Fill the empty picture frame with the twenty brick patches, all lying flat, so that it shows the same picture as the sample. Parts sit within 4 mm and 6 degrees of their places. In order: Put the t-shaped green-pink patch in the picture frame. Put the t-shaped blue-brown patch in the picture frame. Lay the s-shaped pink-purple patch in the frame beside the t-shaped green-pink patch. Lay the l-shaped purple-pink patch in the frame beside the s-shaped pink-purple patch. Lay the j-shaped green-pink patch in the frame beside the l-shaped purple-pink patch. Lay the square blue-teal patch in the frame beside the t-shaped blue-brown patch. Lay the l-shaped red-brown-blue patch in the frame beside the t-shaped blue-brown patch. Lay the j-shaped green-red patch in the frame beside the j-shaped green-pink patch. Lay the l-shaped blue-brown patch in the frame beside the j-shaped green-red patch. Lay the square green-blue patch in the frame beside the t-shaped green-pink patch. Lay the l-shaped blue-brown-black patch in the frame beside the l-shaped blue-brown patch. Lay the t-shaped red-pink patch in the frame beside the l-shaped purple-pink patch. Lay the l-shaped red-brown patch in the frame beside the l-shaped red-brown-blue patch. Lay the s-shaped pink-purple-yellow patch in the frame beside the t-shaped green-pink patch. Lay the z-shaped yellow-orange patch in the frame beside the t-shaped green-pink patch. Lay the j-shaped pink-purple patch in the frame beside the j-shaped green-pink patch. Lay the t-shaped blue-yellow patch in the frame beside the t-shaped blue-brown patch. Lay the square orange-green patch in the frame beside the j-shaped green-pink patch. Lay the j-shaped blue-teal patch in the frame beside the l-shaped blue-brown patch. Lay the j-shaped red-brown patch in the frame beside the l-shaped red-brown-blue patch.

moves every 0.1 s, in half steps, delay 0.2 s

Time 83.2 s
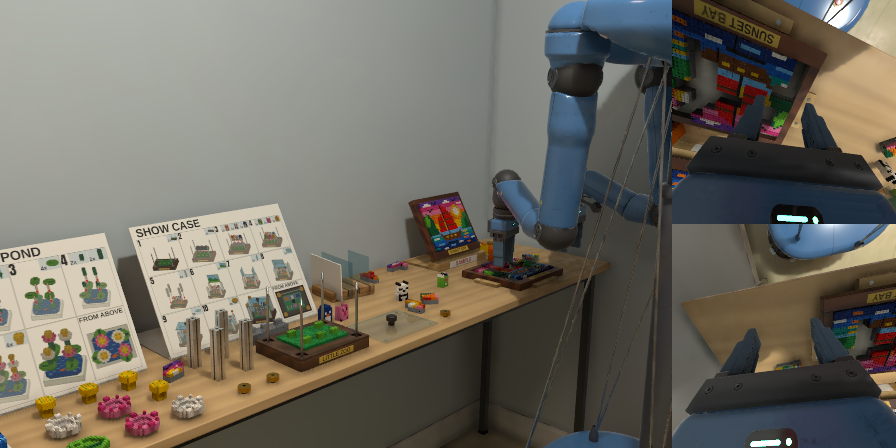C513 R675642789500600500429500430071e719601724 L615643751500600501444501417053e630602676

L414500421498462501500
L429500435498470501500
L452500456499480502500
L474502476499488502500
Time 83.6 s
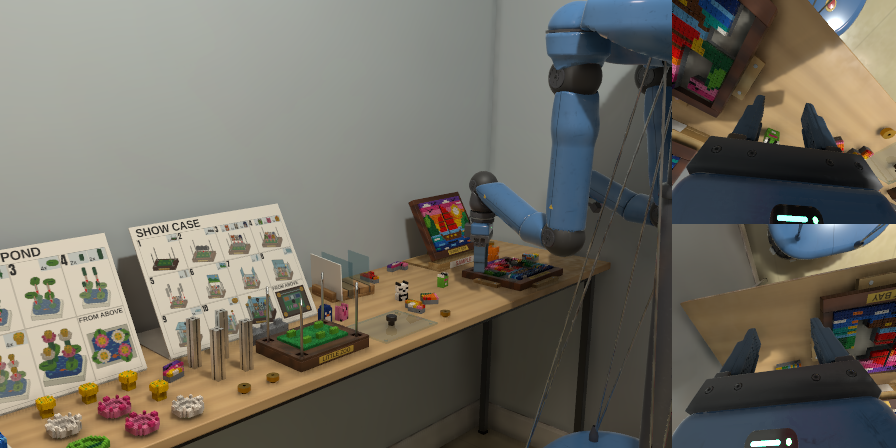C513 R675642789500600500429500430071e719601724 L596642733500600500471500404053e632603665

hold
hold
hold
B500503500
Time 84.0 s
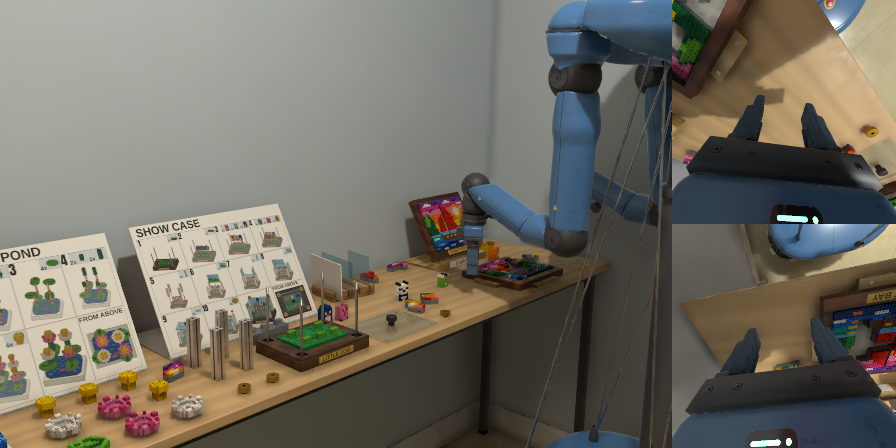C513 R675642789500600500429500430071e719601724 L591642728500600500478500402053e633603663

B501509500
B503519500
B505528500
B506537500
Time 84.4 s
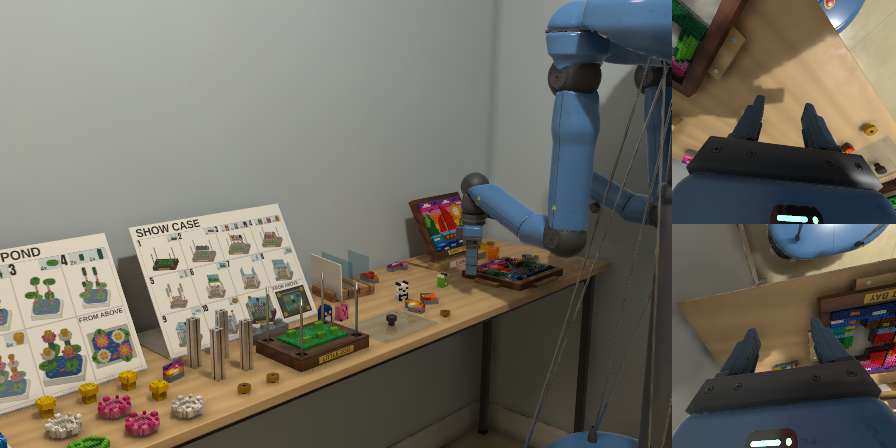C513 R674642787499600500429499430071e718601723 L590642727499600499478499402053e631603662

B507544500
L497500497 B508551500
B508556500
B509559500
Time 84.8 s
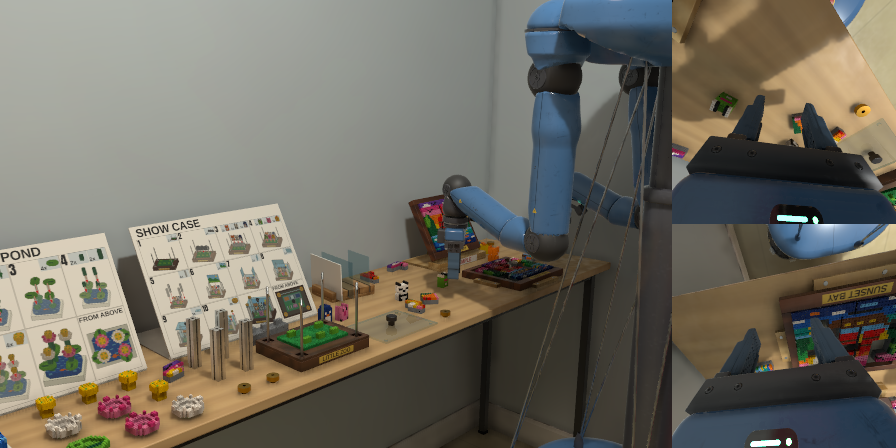C513 R656642775500600500429500430071e700601711 L572642715499600499478499402053e613603650

B509562500
B510563500
B510564500
B510563500
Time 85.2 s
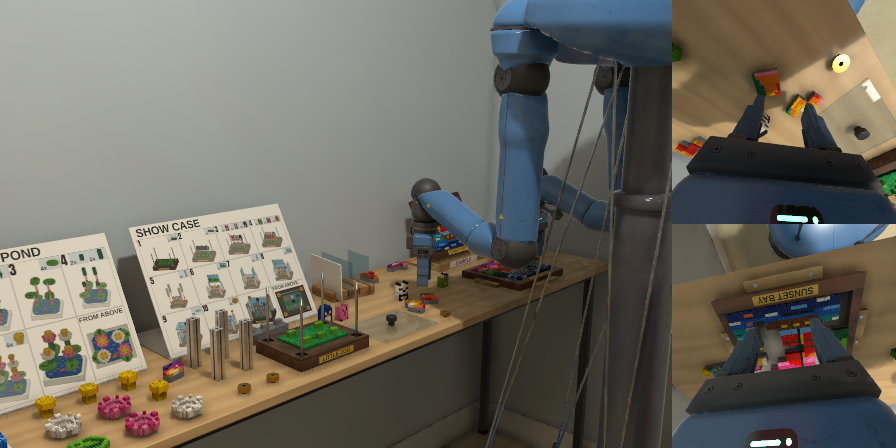C513 R636642761500600500429500430071e683601699 L552642701499600500478499402053e597603638

B509560500
B509556500
B508551500
B507545500
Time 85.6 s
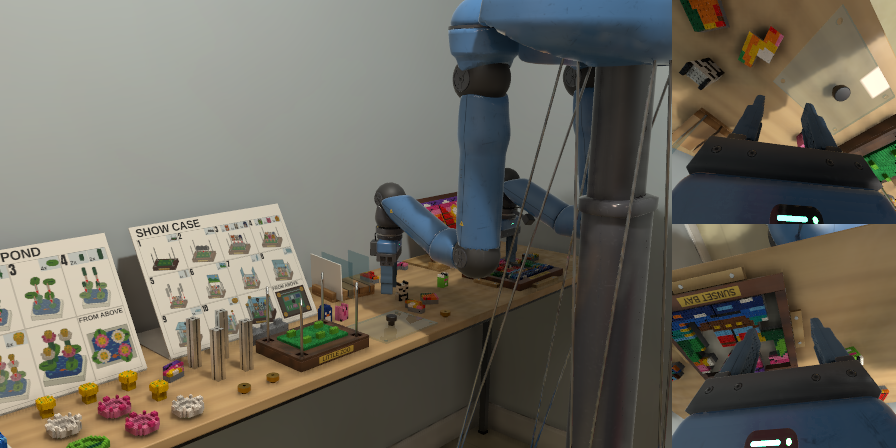C513 R613641745500600500429500430071e660601683 L529642685500600500478500402053e573603621

B505537500
B504529500
R502500501500500500500 B503521500
B502512500
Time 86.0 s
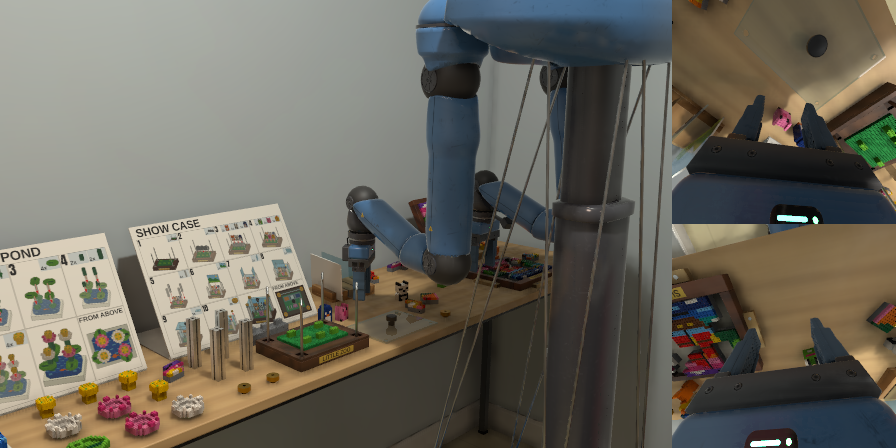C513 R597641734500600500429500430071e643601671 L513642673500600500478500402053e556603609

hold
hold
R497500497500500500481 L495484497501500502500 B500500500
R486500487500498500500 L483464490505500503500
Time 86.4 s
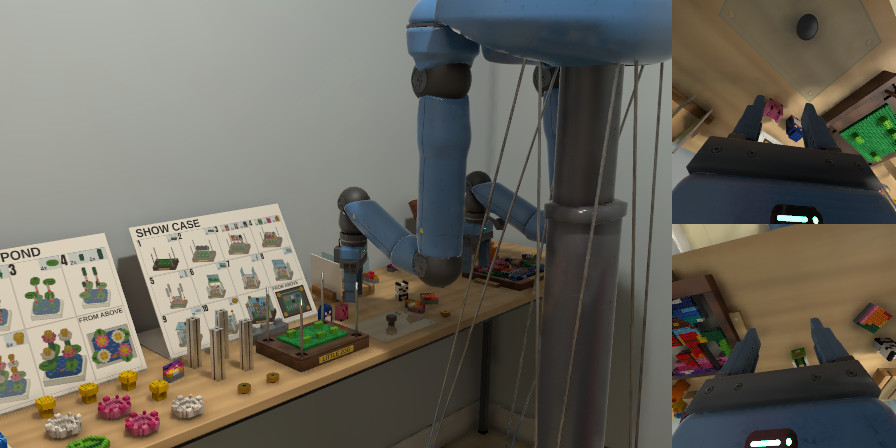C513 R593641731500600500429500430071e638601667 L509642671500600500478500402053e551603606

R472500477500496500500 L461436482514500511500
R463500467500496500500 L447414476522500519500
R458500464500494500500 L437406470523500522500
R458500464 L432412466520500525500
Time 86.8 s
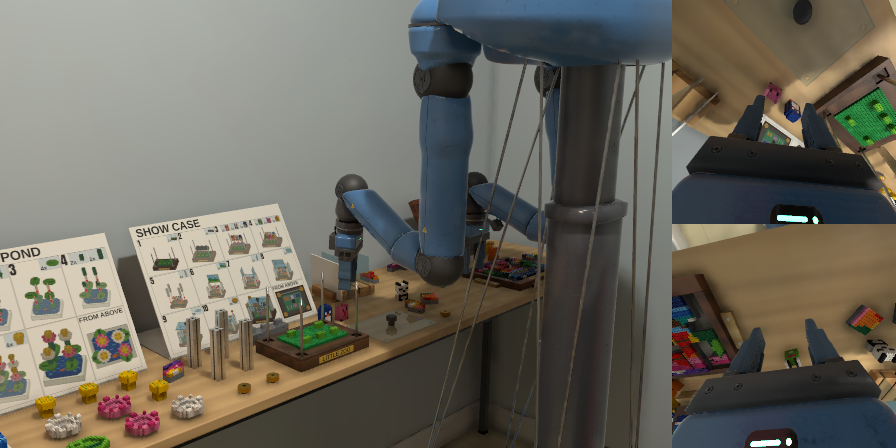C513 R589642728500600500430501429053e639601668 L504631668494600507478506403053e552603605

R458500464498496501500 L419436457511500522500
R456500465498494501500 L405466446501498516500
R454500465501494502500 L397494439492496509500
R454500463501494502500 L393512433490490501500
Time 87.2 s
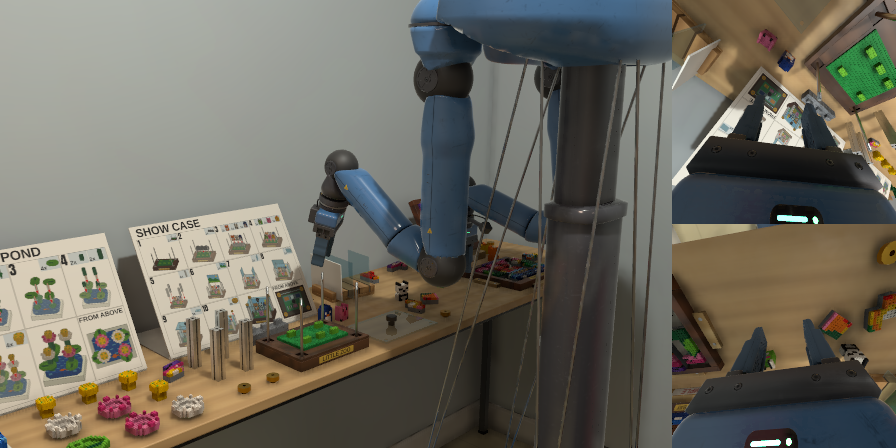C513 R580642719501600500433501426052e641601671 L487615660478596519476514404053e552603605

R456500463498494501500 L392520431493478496500
R458500464498494501500 L396522428493466492500
R456500465498494501500 L403524424497454488500
R456500463498494501500 L409524418500444487500
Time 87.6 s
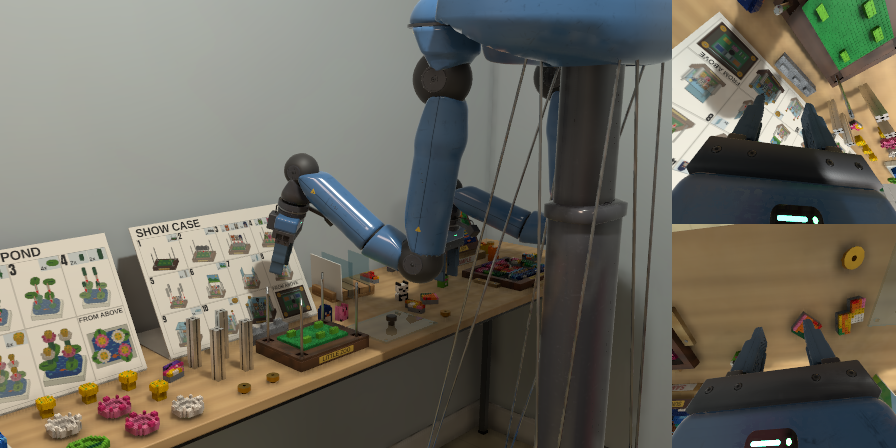C513 R570642711500600500436500423052e639602675 L463617645477597511488508401053e542602611

R456500463500496500500 L415524408500442485500
R458500462500496500500 L422526404499442484500
R456500463499494502500 L426532405500442479500
R458502464499494502500 L429538406499444475500
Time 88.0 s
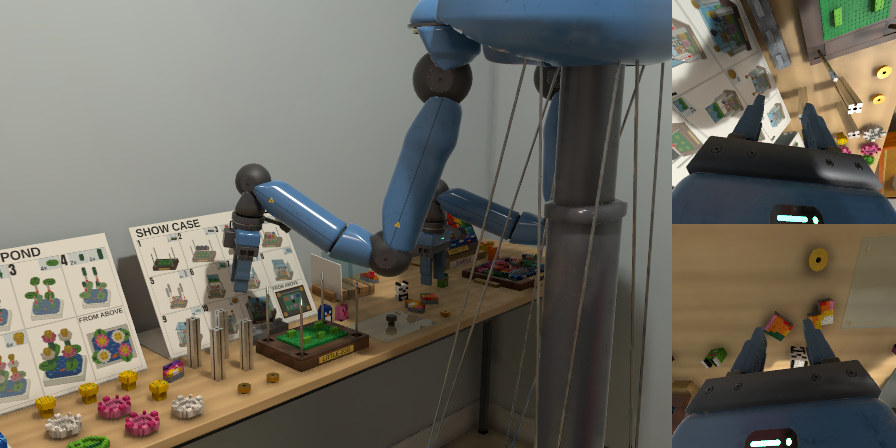C513 R559642702501600500440501420052e633602680 L442623623486599502535507406053e522598611

R464506471500496500500 L430548410501446481500
R472512477500496500500 L429556414500446492500
R483516486 L433560420499450498500
R494522495 L442560429500456500500
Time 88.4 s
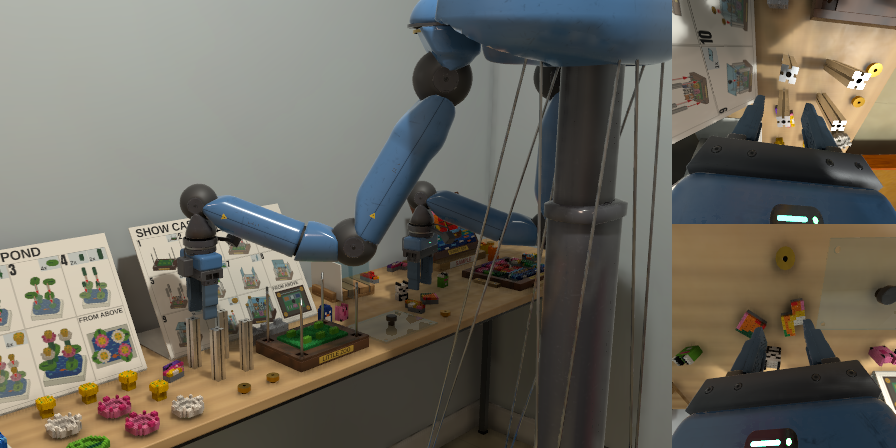C513 R550644695500600500443500418052e627603681 L426634603500600500570500429053e505590605

R500522500 L461558451498470501500
R502520499 L478552475499482502500
R500516500 L489538491
R500510500 L498522499
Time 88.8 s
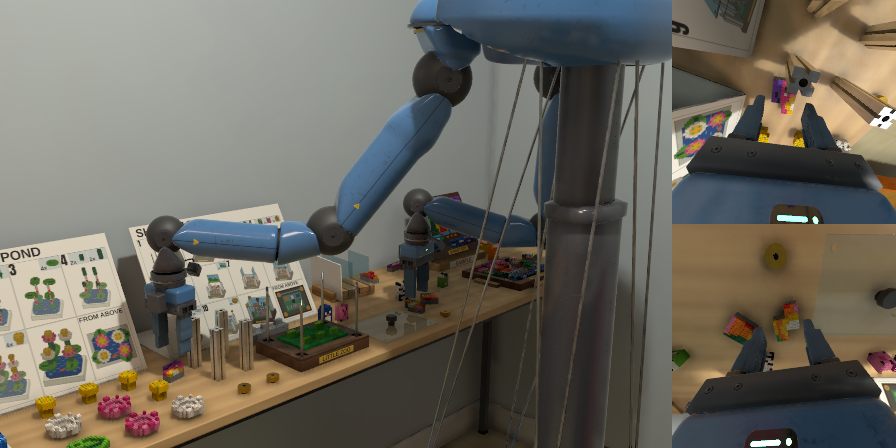C513 R550648695500600500443500418052e627603681 L417647592500600500585500448053e496584601

L500510500500500500500
hold
hold
hold
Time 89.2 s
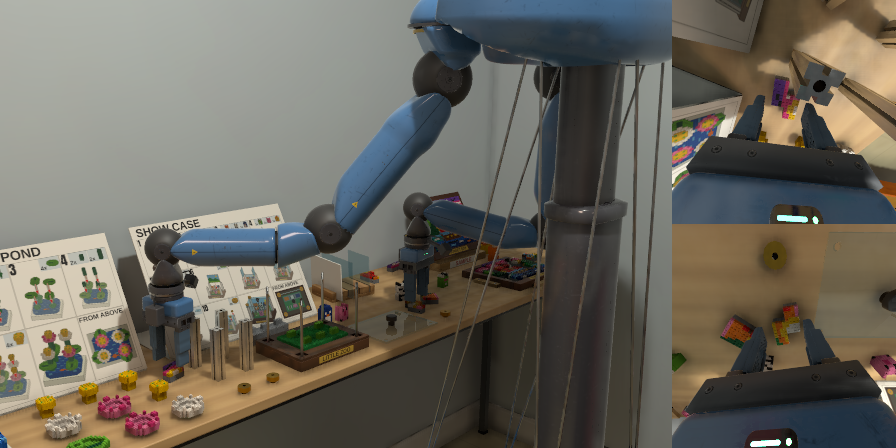C513 R550650694500600500443500418052e628603681 L416650591500600500586500449053e495584600

hold
R498506499500502500500 L500510500
R495512497500504500500 L501520498500502500500
R496518499 L501520496
R500520500500502500500 L499514498
R500514500
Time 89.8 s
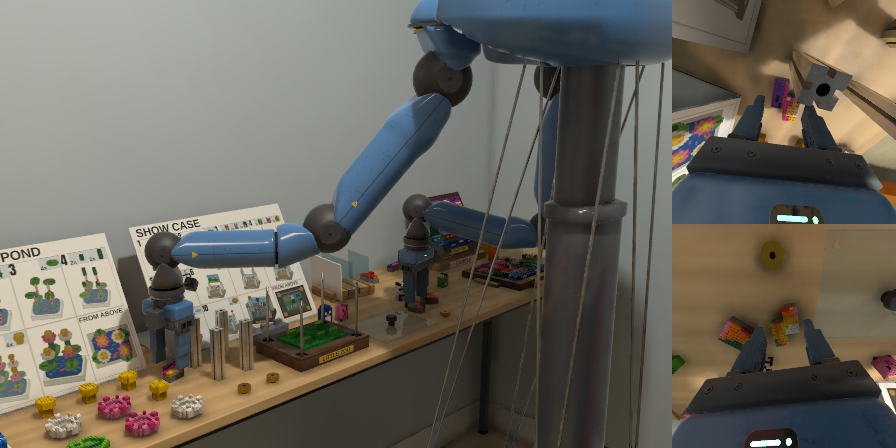C513 R549652694500600500442500419052e627603681 L416653591500600500585500448053e495583600

L500502500
hold
hold
R502498499500500500479 L502500499500500500478
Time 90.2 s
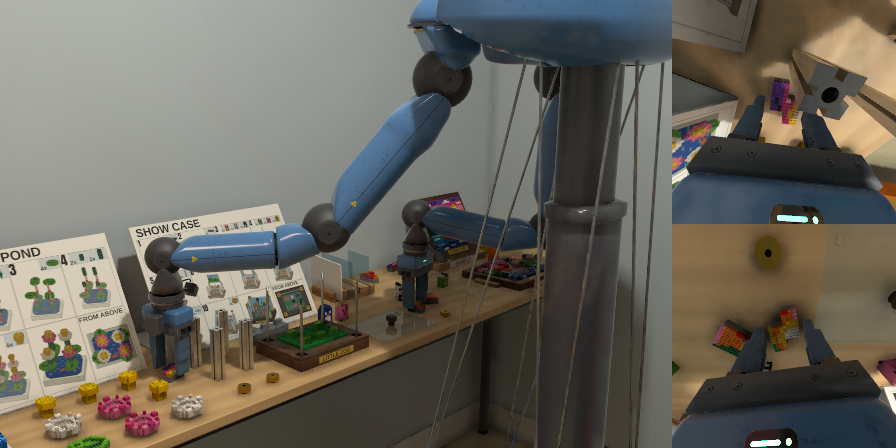C513 R549654694500600500441500419052e627603681 L416654591500600500585500448053e495583600

hold
R500500500
L500498500
hold
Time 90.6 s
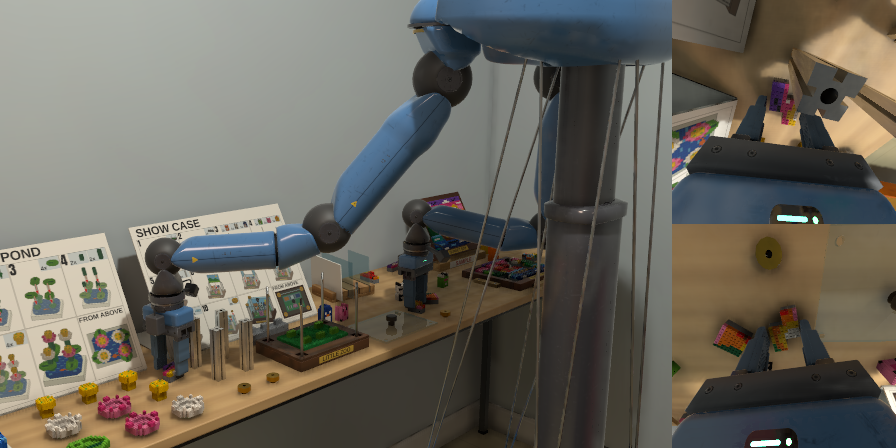C513 R549654694500600500441500419039e628603681 L416654591500600500585500448041e495583600

hold
L500498500
R500500500500500500490 L500492500
R500498500 L500482500
R500496500 L500464500
R500494500 L501446502
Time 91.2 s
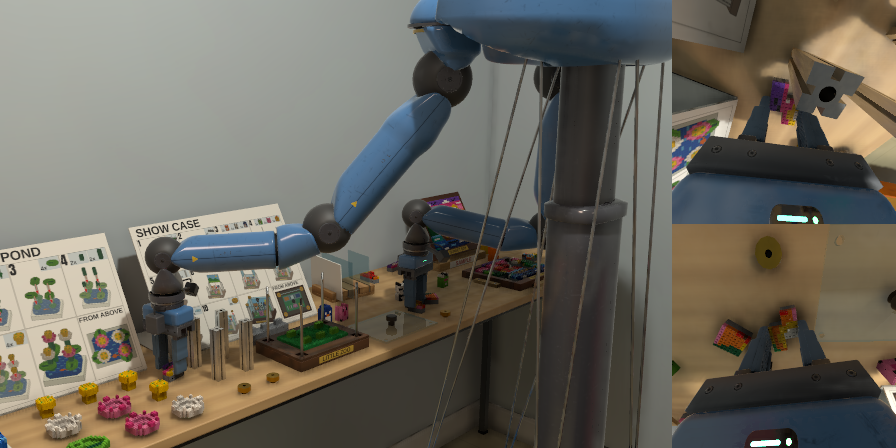C513 R549654694500600500441500419039e627603681 L416653591500600500585500448039e495583600

R500492500 L502424501
R500492500 L503406503
R500492500 L512404511
R500492500 L524412524500502500500
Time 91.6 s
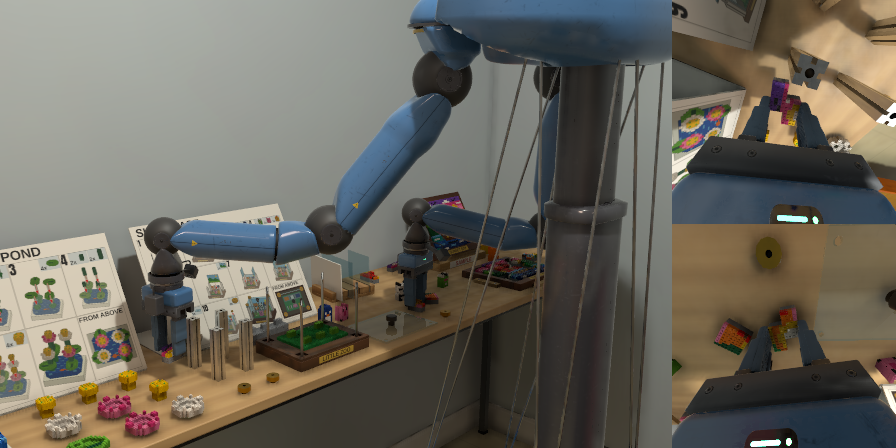C513 R549653694500600500441500419039e627603681 L416642591500600500585500448039e496584600

R500492500 L543440546500504506500
R502492499 L559468566500506513500
R502492499 L572488581501506516500
R502492499 L580496587501506516500
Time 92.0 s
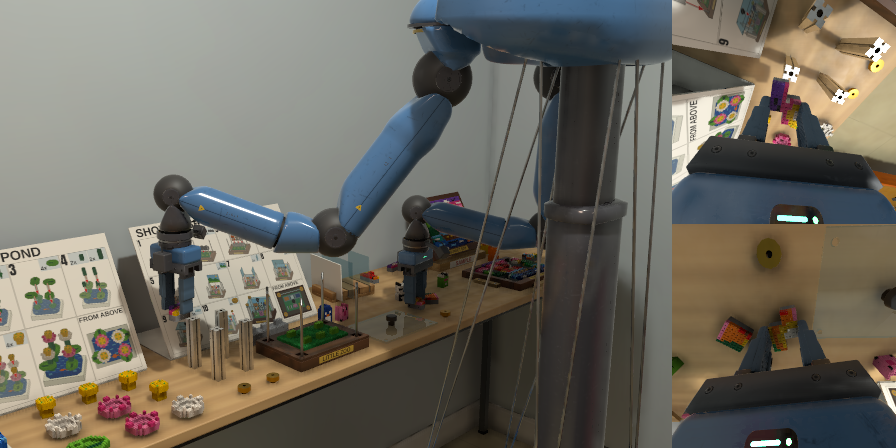C513 R549651694500600500441500419039e627603681 L423623599496600500584504446039e504590605

R500492500 L582500589502506514500
R500494500 L580500589505508511500
R500492500 L582502589506508507500
R500492500 L582506589505508503500
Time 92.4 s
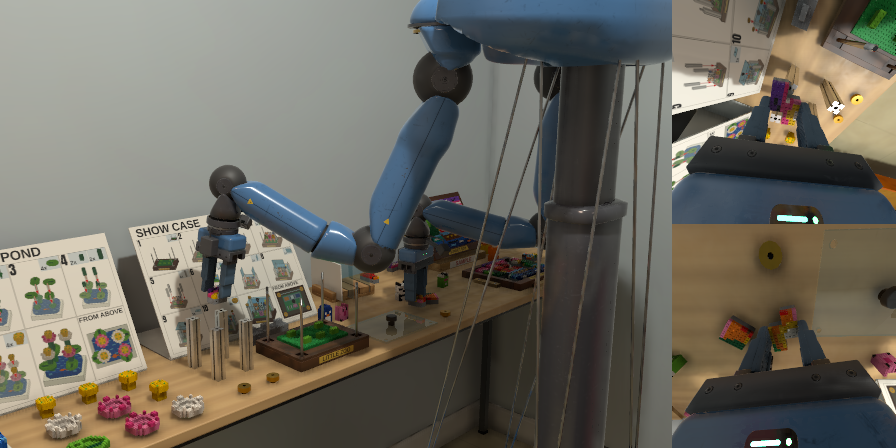C513 R549650694500600500441500419039e627603681 L438621615484599500581513443039e520597609

R500490500 L582512589506508498500
R500490500 L584516588505506494500
R500488500 L586522587504506493500
R500486500 L584526588504508491500
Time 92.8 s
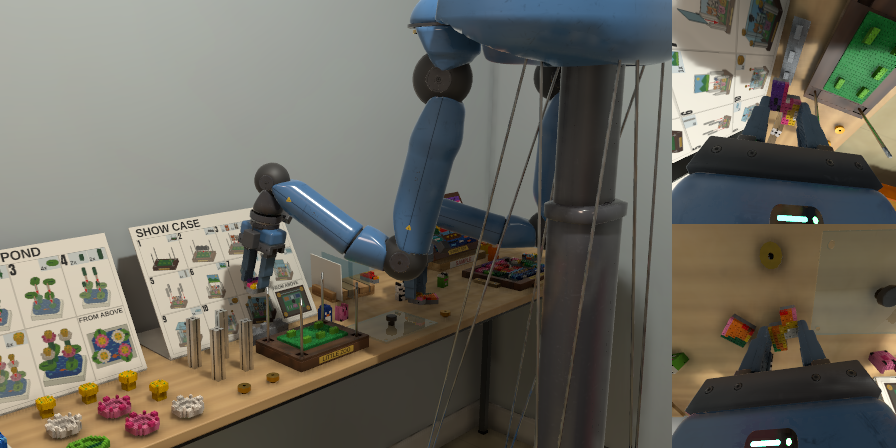C513 R549648694500600500441500419039e627603681 L456622635481598505577518438039e535601611

R500486500 L583528586502506491500
R500486500 L585528585501504489500
R500484500 L585528585499502488500
R500484500 L585528585497500488500
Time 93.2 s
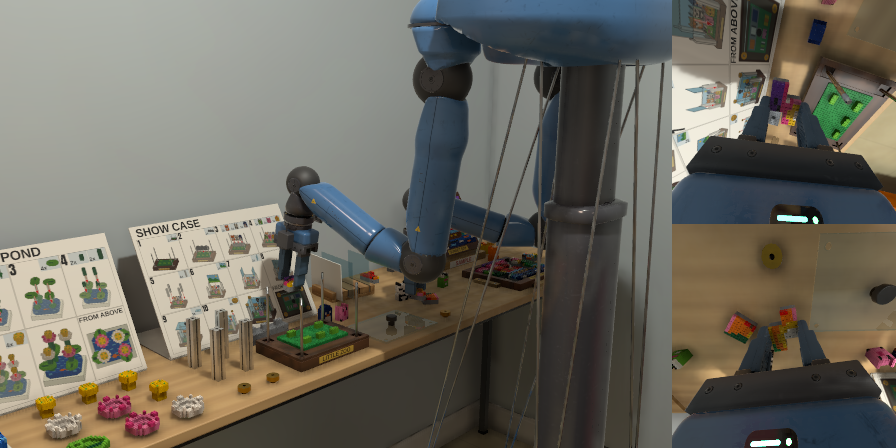C513 R549645694500600500441500419039e626603682 L475627654487599507575514435039e544602611

R500486500 L585526585497500490500
R500486500 L585526585497500490500
R500486500 L580526583495500491500
R500488500 L574524574494500493500
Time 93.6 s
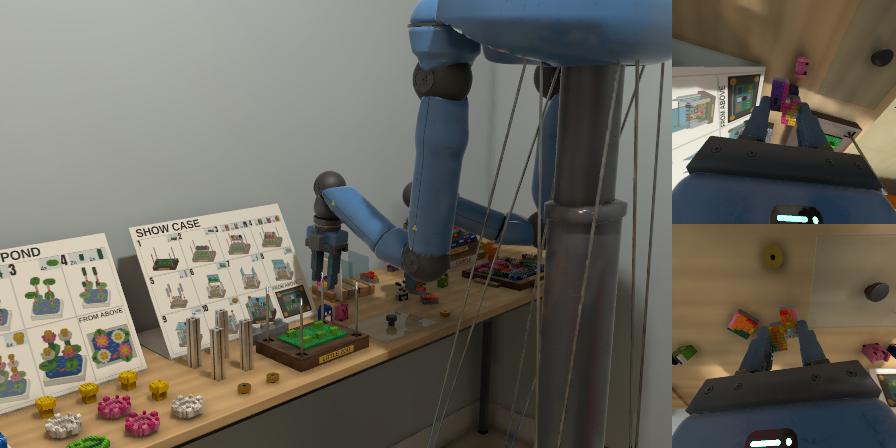C513 R549642694500600500441500419039e626602682 L494633673495600505575507435039e545602613

R500492500 L556518557494500495500
R500494500 L538512537
L518506518
L506502505
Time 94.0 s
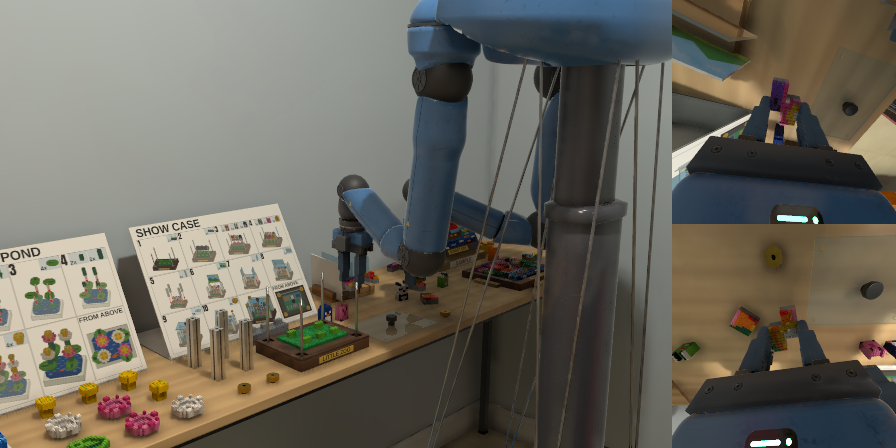C513 R549639694500600500441500419039e625602682 L509638688499600500575501434039e544601620

hold
hold
B500498500
B500493500
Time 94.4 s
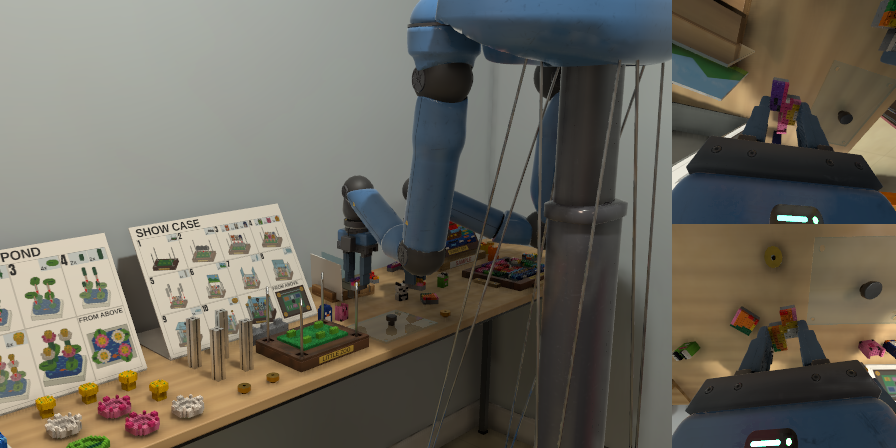C513 R549639694500600500441500419039e625602682 L512638691500600500576500434039e544601621

B500484500
B500476500
B500468500
B500461500
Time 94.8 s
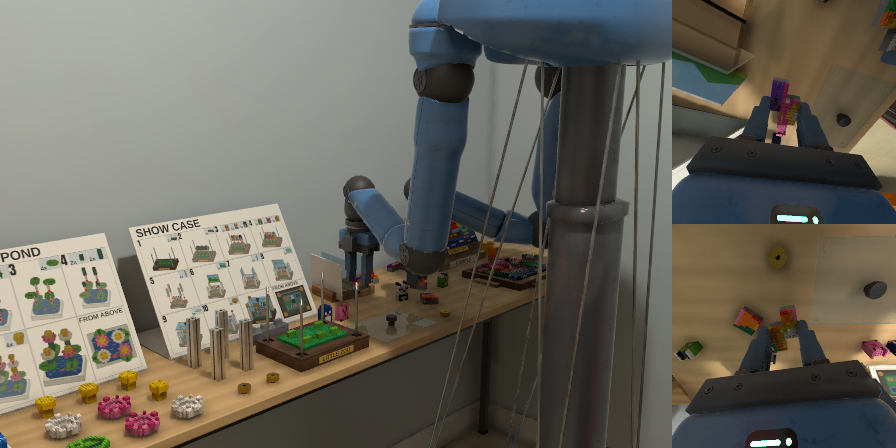C513 R551639696500600500441500419039e627602684 L513639692500600500576500434039e546601623

B500455500
B500451500
B500447501
B500444501
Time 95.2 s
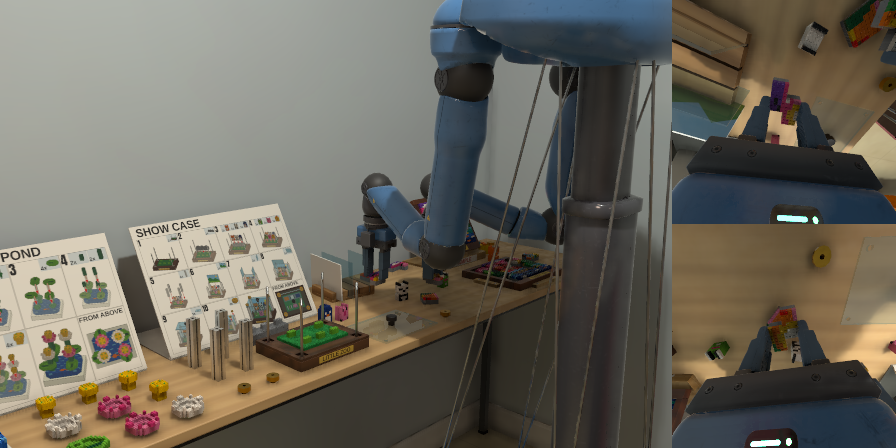C513 R563639708500600500441500419039e639602696 L526639704500600500575500434039e558601634

B500442500
B499440500
B499440500
B500442500
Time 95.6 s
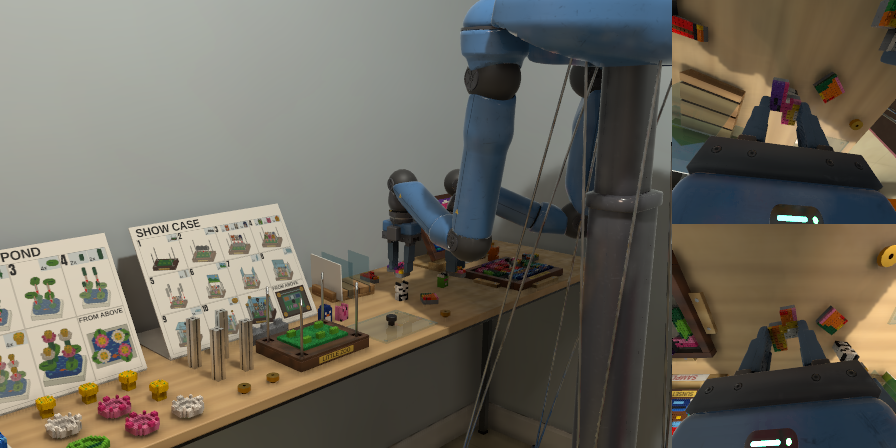C513 R581639725500600500441500419039e657602713 L544638722500600500576500435039e576601652

B500445500
B500449501
B500453501
B500458500
